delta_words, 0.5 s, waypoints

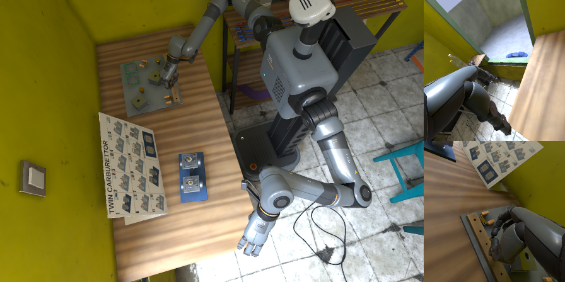R -245 1014 750, 0 100 0, -68 0 -74, 0, tips 17 35 107, 25 54 109, 6 44 69, -13 42 62. L 98 826 23, -1 100 0, 39 0 92, 96, tips 17 13 122, 29 -106 123, 6 -107 125, -18 -107 121. Base. Camera 1064, -3 92 39, 100 3 0

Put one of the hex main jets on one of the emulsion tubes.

R left 9 up 43 near 74 ccw 32 open 1t501503500i500498499m500500501r500500500 L right 0 B500500500
